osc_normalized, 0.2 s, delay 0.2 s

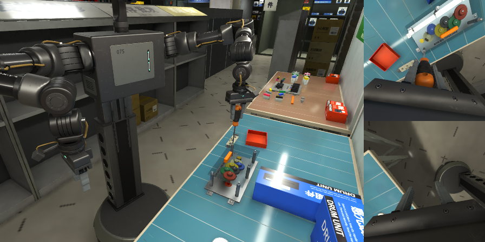R 391 -390 181, 0 0 -100, -100 0 0, 55. L 507 285 231, 1 0 -100, -48 -88 0, 33. Base. Camera 977 -538 661, -63 63 -45, 70 71 2

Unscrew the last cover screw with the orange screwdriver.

[0.000, 0.000, 0.000, 0.000, 0.000, 0.000, 0.01, 0.001, 0.000, 0.028, 0.003, 0.001, -0.086, 0.98, 0.000, 0.000, 0.000]
